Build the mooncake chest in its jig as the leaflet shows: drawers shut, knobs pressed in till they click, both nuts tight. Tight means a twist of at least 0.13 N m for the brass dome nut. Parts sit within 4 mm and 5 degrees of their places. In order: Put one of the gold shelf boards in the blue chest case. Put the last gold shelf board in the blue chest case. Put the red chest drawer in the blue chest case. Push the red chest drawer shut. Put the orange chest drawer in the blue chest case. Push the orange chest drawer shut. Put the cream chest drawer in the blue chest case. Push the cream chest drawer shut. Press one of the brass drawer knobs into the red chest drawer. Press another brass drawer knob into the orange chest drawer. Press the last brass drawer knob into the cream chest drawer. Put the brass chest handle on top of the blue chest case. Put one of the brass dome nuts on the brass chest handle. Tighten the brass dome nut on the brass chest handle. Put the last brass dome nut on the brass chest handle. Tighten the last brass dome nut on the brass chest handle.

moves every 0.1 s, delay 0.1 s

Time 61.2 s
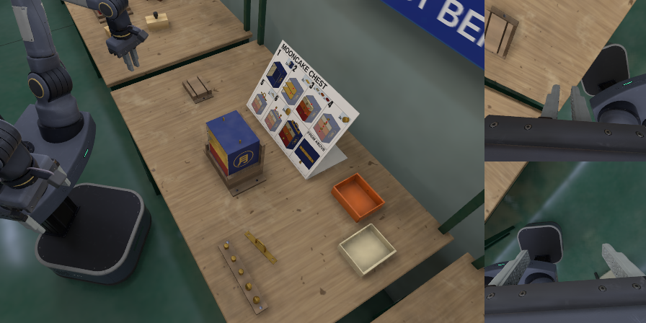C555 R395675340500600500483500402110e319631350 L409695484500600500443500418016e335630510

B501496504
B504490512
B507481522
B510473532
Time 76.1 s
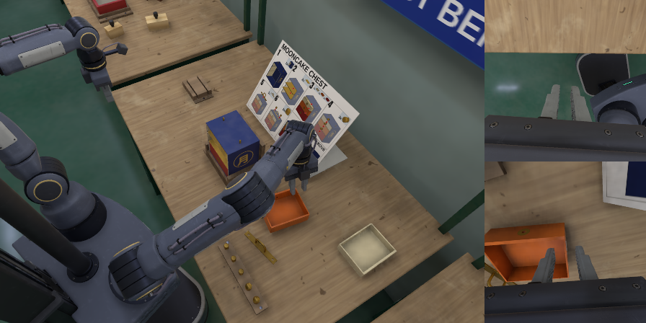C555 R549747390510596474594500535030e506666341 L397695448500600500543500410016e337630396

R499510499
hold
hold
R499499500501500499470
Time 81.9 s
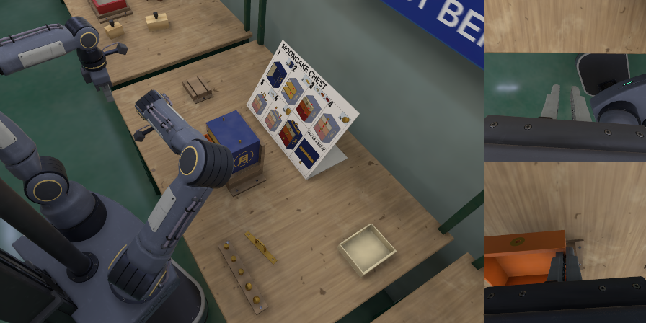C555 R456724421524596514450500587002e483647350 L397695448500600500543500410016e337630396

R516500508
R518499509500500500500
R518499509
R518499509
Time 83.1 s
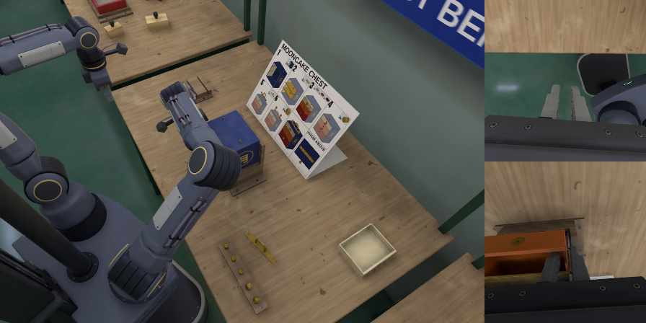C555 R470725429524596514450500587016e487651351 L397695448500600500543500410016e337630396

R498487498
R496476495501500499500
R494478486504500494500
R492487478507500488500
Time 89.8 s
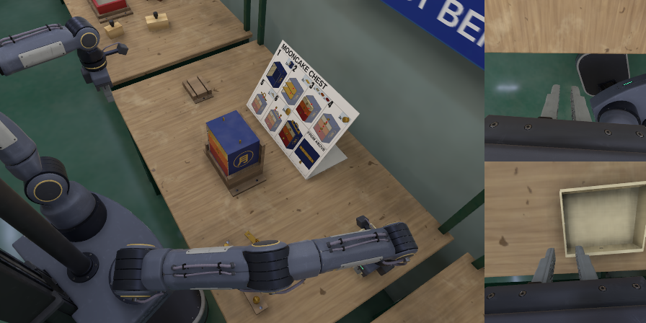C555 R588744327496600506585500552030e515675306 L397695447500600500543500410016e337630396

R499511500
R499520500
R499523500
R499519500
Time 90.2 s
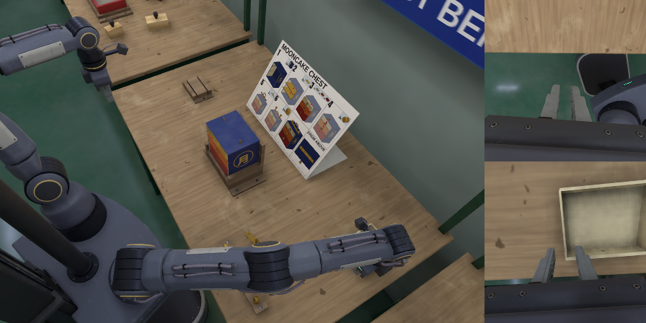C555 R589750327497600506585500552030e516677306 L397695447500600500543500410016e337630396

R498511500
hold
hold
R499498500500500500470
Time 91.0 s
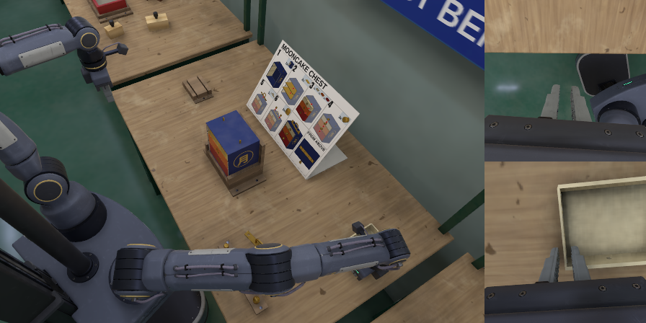C555 R589754328496600506585500552004e516678306 L397695448500600500543501410016e337630396

hold
R499497500
R498486501
R496472503500501499500
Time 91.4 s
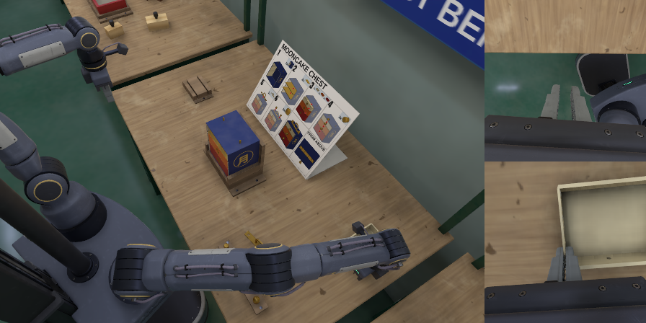C555 R588753328496600506585500552002e516677306 L397695447500600500543501410016e337630396

R487459509500504499500
R477454517500507500500
R469456523500509500500
R464460528501511500500
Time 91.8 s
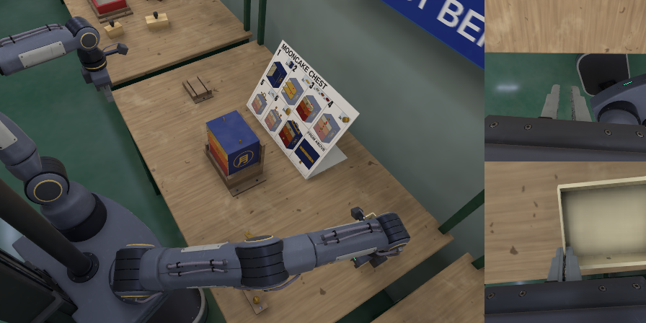C555 R581736334498600506589499545002e509663306 L397695447500600500543501410016e337630396

R461466530501512500500e475466499
R460468532501513501500e476470500
R458471533500513501500
R458472533500514500500
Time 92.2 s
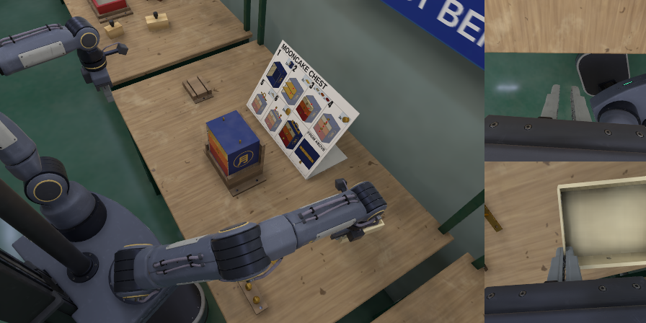C555 R565723347499600507596499528002e498650306 L397695448500600500543501410016e338630397

R458474533500514500500
R457475533501514500500
R455476533501514501500
R455477533500514501500
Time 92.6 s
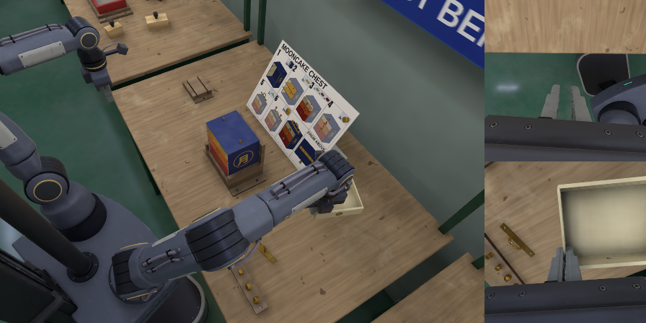C555 R548713361500600507600499508002e488641308 L397695448500600500543501410016e338630397

R455479533500514501500
R454480532500515500500
R452482531501515500500
R452483530501515500500
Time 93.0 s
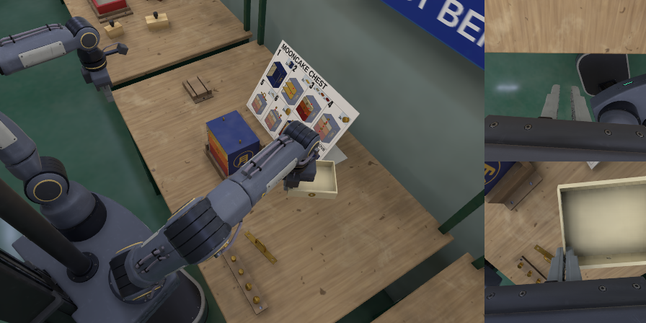C555 R530705375501600507599499487002e481636309 L397695448500600500543500410016e338630397

R451485529500515500500
R450486529500516500500
R449488528500516500500
R448489527501516501500
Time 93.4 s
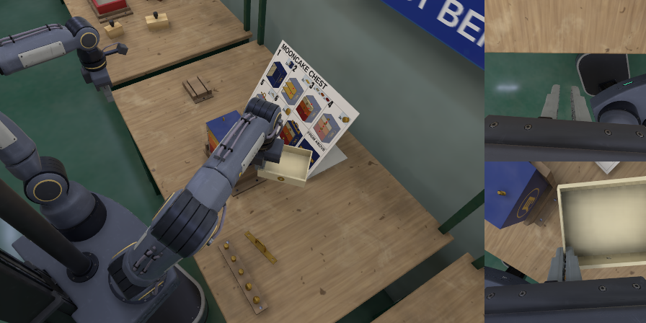C555 R510700387503600506594499465002e476633312 L397695448500600500543500410016e338630397

R448492525501516501500
R447494524500517500500
R447496523500517500500
R445497524500517500500e498500519
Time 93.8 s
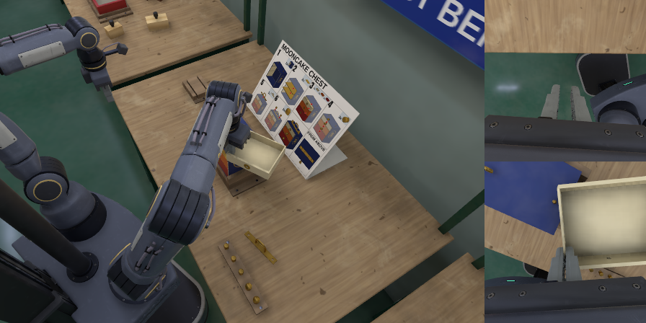C555 R489697398504600505583499445002e474632317 L397695448500600500543500410016e338630397

R445500523501517500500e498501522
R446502522501517500500
R446507522501517500500
R448512523500517501500
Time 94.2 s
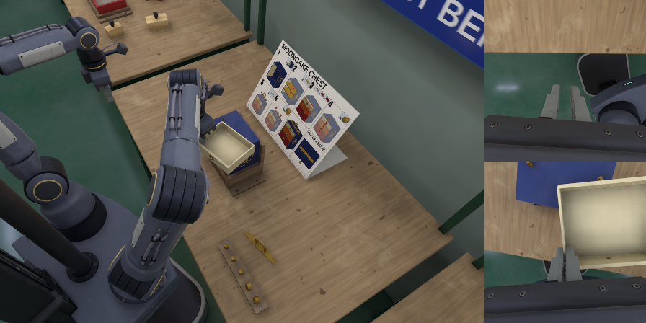C555 R466699408506600505568500426002e472633327 L397695448500600500543500410016e338630397

R456521523500516501500
R465528522500514500500
R479533518501510500500
R491532512501506500500
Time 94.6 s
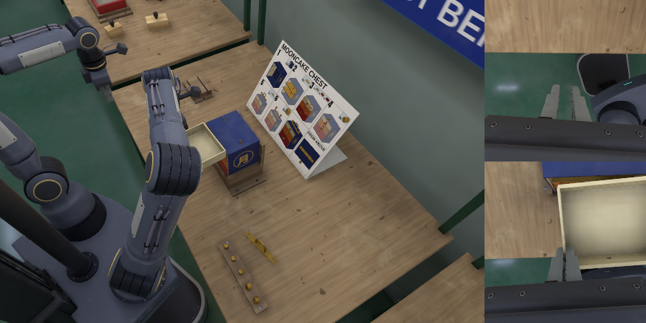C555 R451710417506600503552499415002e469635341 L397695448500600500543500410016e338630397

R500520505
hold
R501500499
hold
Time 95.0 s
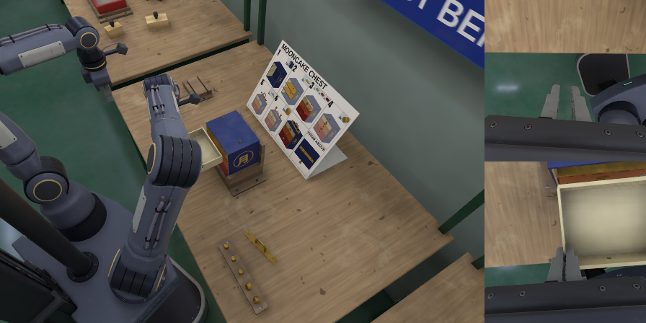C555 R451715419506600504550500413002e469636344 L397695448500600500543500410016e337630396

R501499499
R504499501
R507499503
R510499504
R511499505
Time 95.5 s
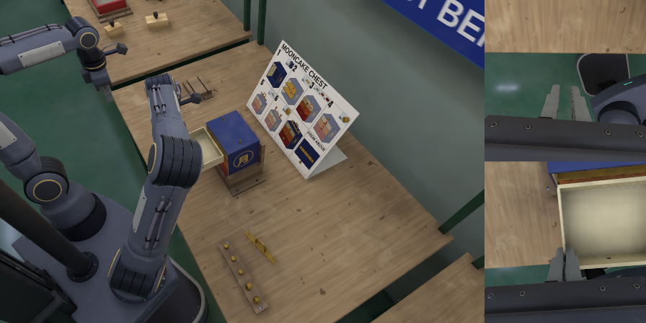C555 R453715420506600504550500413002e470637345 L397695448500600500543500410016e338630397

R513499506
R514499508
R517499509
R518499509
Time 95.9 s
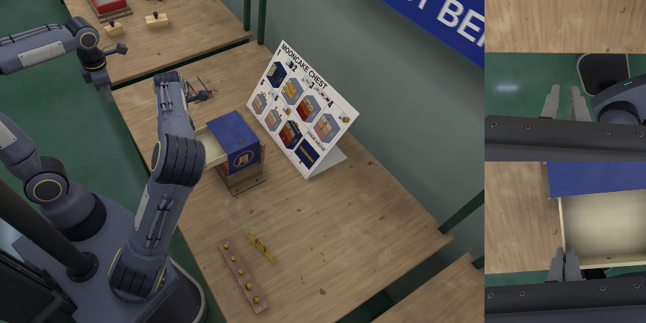C555 R459715423506600503550500413002e471638347 L397695448500600500543500410016e338630397

R518500509
R517500509
R518499510
R517499509500500500514
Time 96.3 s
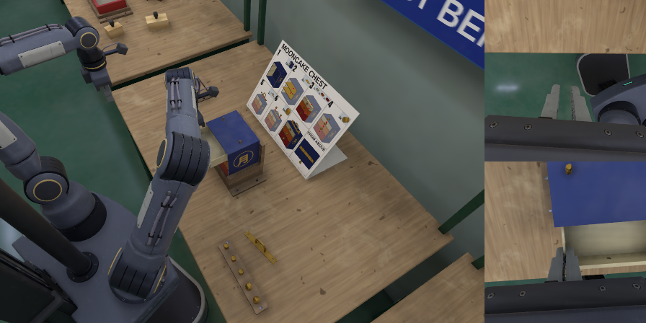C555 R466715427506600503550500413002e473641349 L397695448500600500543500410016e337630396

R511500505
hold
hold
R499497498
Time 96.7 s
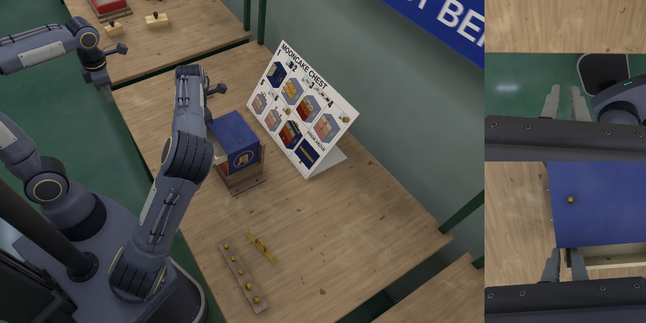C555 R470715429506600503550500414016e474642351 L397695448500600500543500410016e337630396

R497486498
R496476496501500498500e498496494
R495478490504500493500
R496487485507500488500
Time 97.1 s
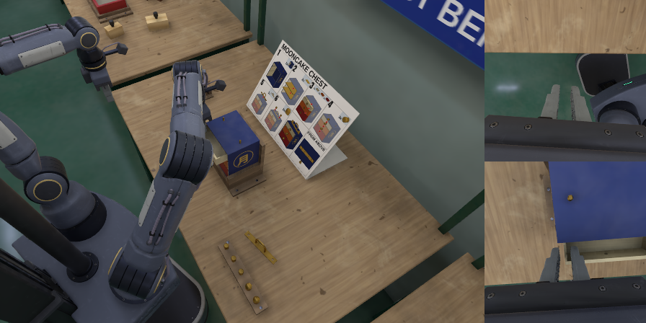C555 R469709429508600504550500413016e473639347 L397695448500600500543500410016e337630396

R495495482509500486500
R496498482510500485500
R497499482510500484500
R496499482509500483500
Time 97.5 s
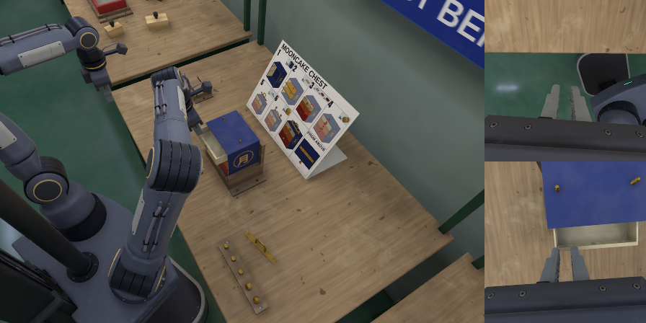C555 R467707422528595517550500414016e467633337 L397695448500600500543500410016e338630397

R496499482509500483500
R496502483509500485500
R499514489507500489500
R504526496504500494500
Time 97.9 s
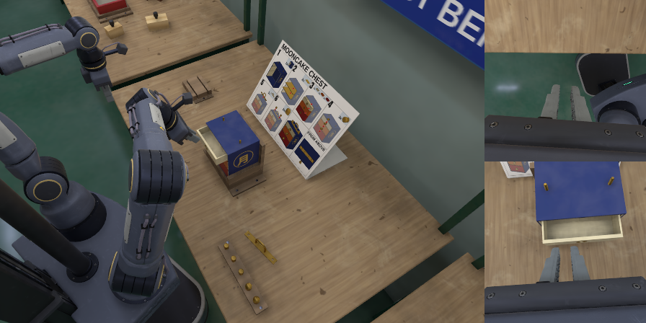C555 R466708415548583528550500414016e462630331 L397695448500600500543500410016e338630397

R512524504
R519512508
R521502511
R520499511
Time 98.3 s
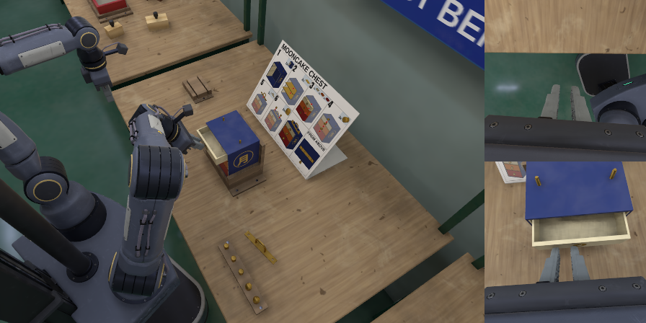C555 R471716418551581529550500413016e464631335 L397695448500600500543500410016e338630397

R517499509
R512499506
R507499503
hold
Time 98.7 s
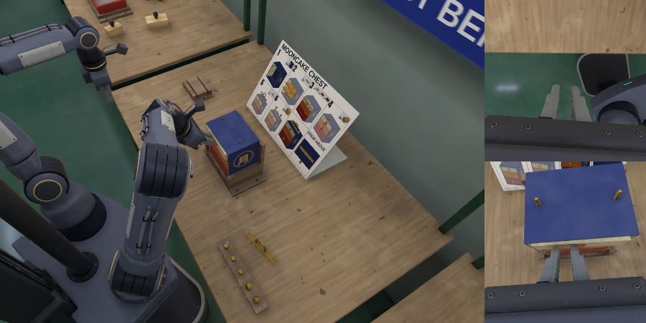C555 R478716421551581529550500413016e465632337 L397695448500600500543500410016e338630397

hold
hold
R487497489500500500513
R476494478499499501500
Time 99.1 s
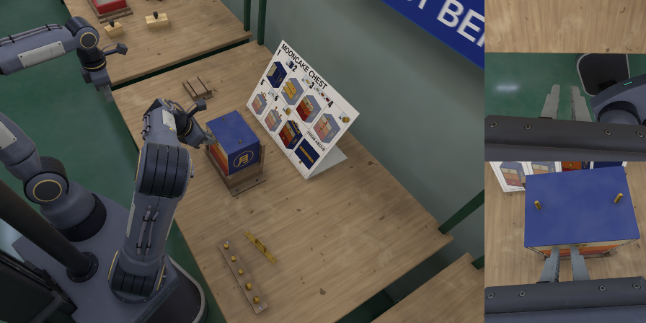C555 R477716420551581529550500413016e465632336 L397695448500600500543500410016e338630397

R476495465495497505500
R488500457490495510500
R501507455486493513500
R508511458486492514500
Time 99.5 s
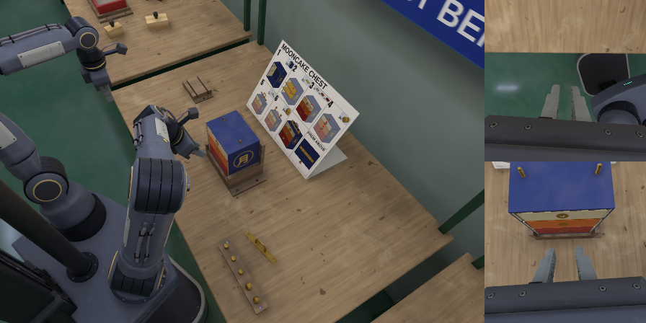C555 R470715405539589522556496417029e466630323 L397695448500600500543500410016e338630397

R512513461486492514500
R514514462486493513500
R514514462486493513500
R514514462486493513500
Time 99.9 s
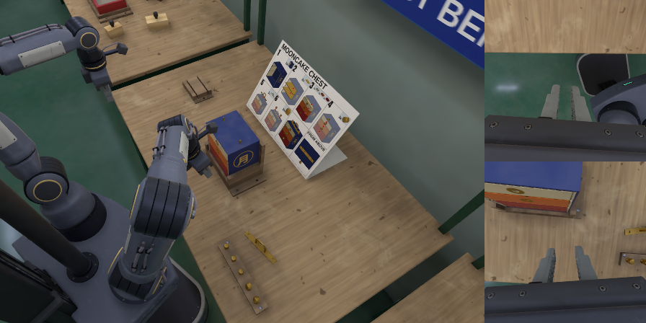C555 R476721389519598507566493425029e468630315 L397695448500600500543500410016e338630397

R515513462486492513500
R515513461486492514500
R515513462486493514500
R515513462486493513500
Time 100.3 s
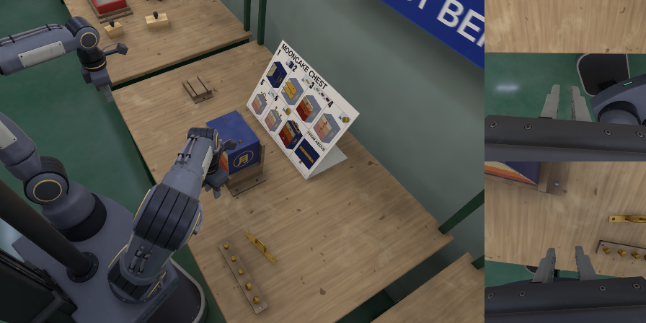C555 R482727374500599489575493434029e471631312 L397695448500600500543500410016e338630397

R515513461486492513500
R515513461486492513500
R515516460486492513500
R514520461486493512500
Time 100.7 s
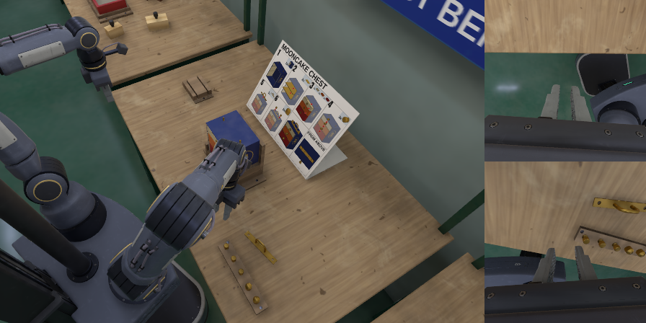C555 R488733358483594469583497444029e477634315 L397695448500600500543500410016e338630397

R510527465489494510500
R507530470491495508500
R502520483
R500508493
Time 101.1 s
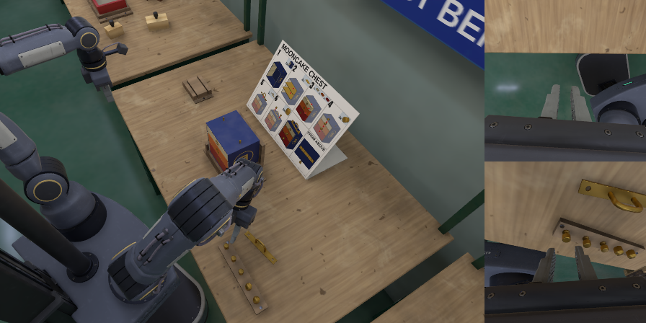C555 R491744347475586457587500450029e484638320 L397695448500600500543500410016e338630397

hold
hold
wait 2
R500500500
R500500501e504503500
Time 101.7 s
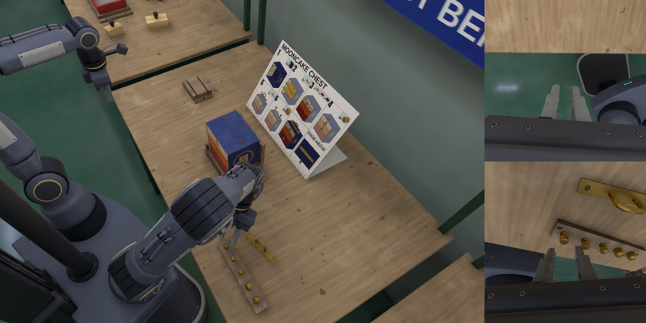C555 R491744346475587457587500450029e484638320 L397695448500600500543500410016e338630397

hold
hold
hold
R497509497
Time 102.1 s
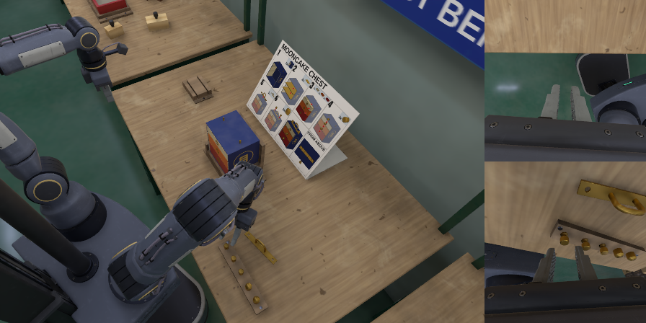C555 R491744347475587457587500450029e485639320 L397695448500600500543500410016e338630397

R496519495
R496522494
R497517495
R498509497
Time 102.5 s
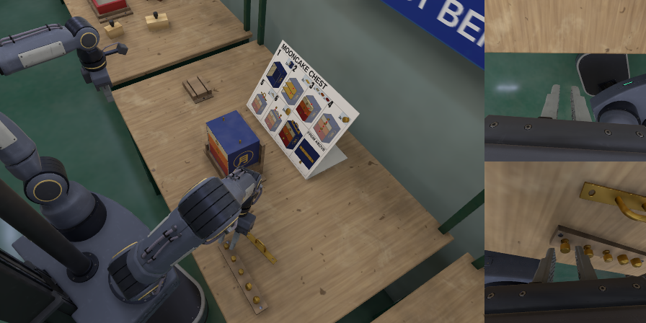C555 R490751345475587457587500450029e488641322 L397695448500600500543500410016e338630397

R499503498
hold
R500500499500500500471
hold
hold
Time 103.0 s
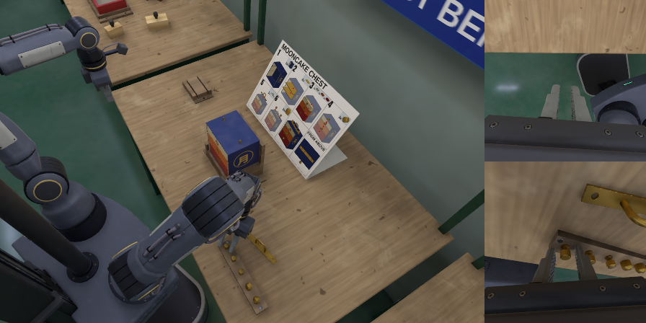C555 R490752345475587457587500450029e488641323 L397695448500600500543500410016e338630397

R499499500
hold
hold
R499494499
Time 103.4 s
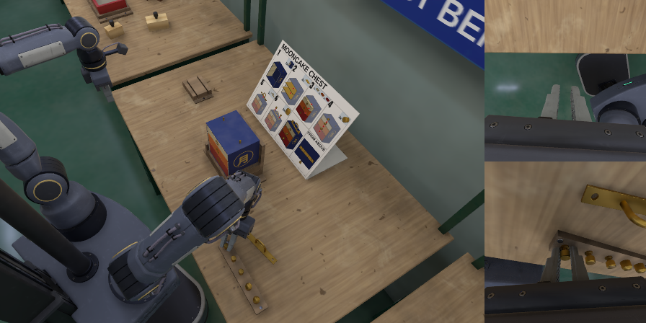C555 R490752345475587457587500450014e488641323 L397695448500600500543500410016e338630397

R499485499
R497473504501499498500
R494462514503499494500
R488461525505499490500
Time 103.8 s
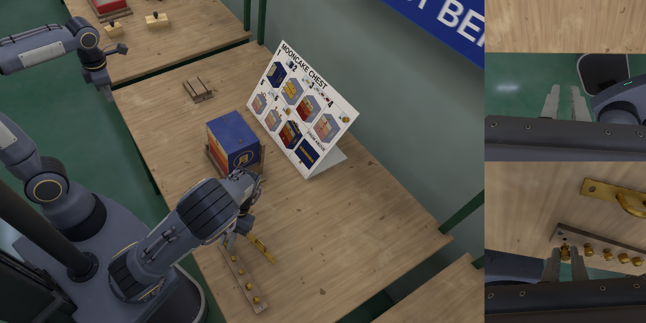C555 R489745346477588457587498451014e482637318 L397695448500600500543500410016e338630397

R484470534507499486500
R482482538508499484500
R481489542508498483500
R482494541508498483500
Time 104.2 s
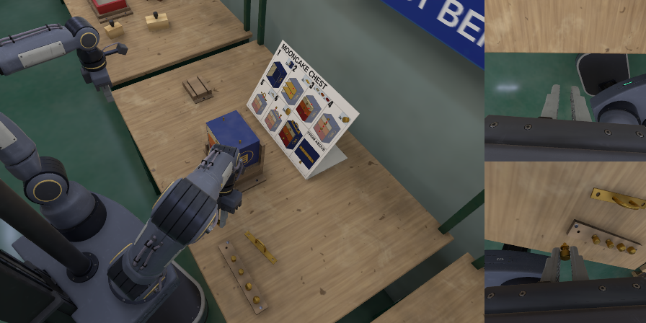C555 R483734361497594466586485451014e475633318 L397695448500600500543500410016e338630397

R482496541509498482500
R483498539510499483500
R484499537509498483500
R486499535509498483500
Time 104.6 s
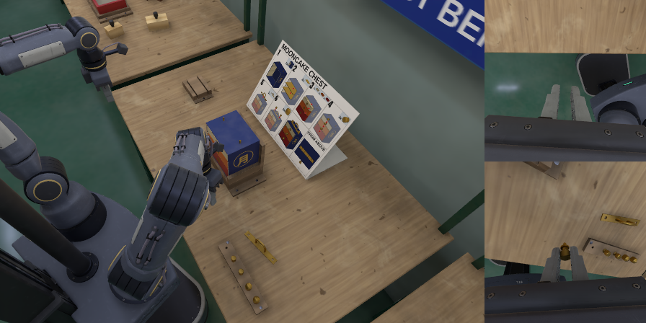C555 R476733378521595477582470450014e472633328 L397695448500600500543500410016e338630397

R488499532509498483500
R490500530509498483500
R492501527509498482500
R494501524509499483500
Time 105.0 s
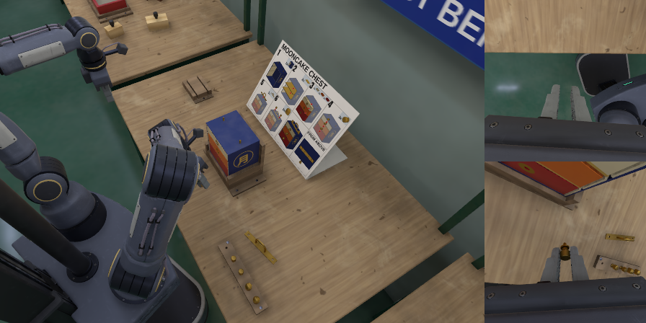C555 R472733391545589489574456449014e466634340 L397695448500600500543500410016e338630397

R495501522509499483500
R497501520509498482500e482507528
R499502517508498482500
R500503515509498482500
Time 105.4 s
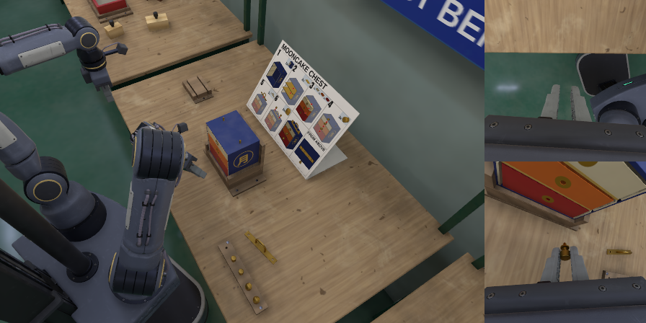C555 R470733401566575500562445444014e458636352 L397695448500600500543500410016e338630397

R501503514509498483500
R502504514508498483500
R504505515508498483500
R508507516508498483500
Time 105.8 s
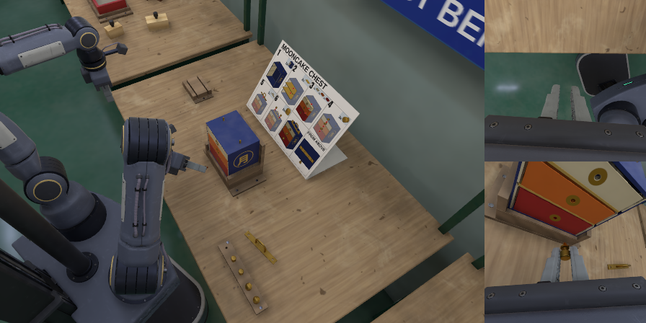C555 R471735407582556509549438439014e449641363 L397695448500600500543500410016e338630397

R514511518508498485500
R514511515506498489500
R509506508
hold
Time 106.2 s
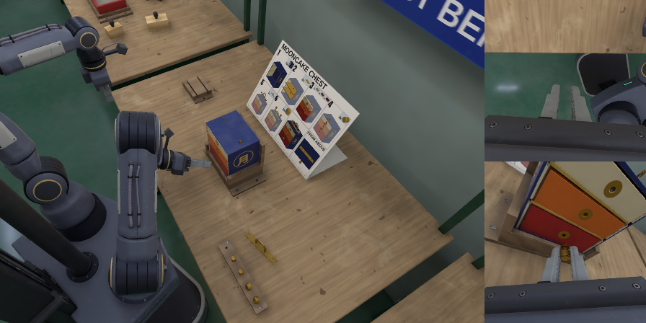C555 R476739414591539516539436434014e443648373 L397695448500600500543500410016e338630397

hold
hold
hold
hold
R500499497
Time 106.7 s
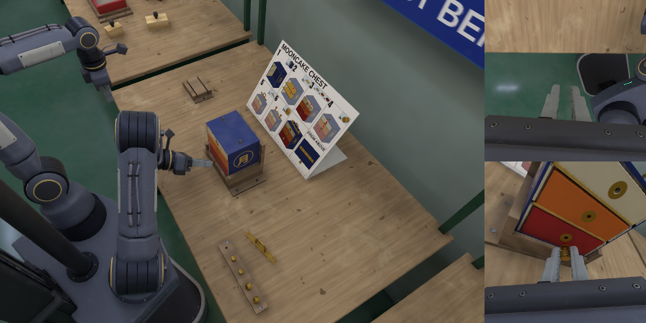C555 R476739414591539516539436434014e443648373 L397695448500600500543500410016e338630397

hold
hold
hold
R505500500
R508500502500501499500
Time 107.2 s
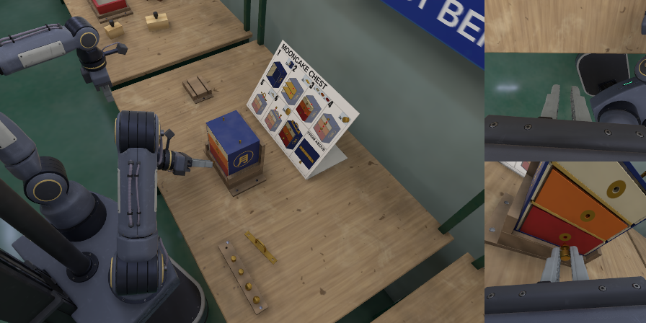C555 R476739414591539516539436434014e444648372 L397695448500600500543500410016e338630397

R509499503
R507499503
R506499502
R506499502
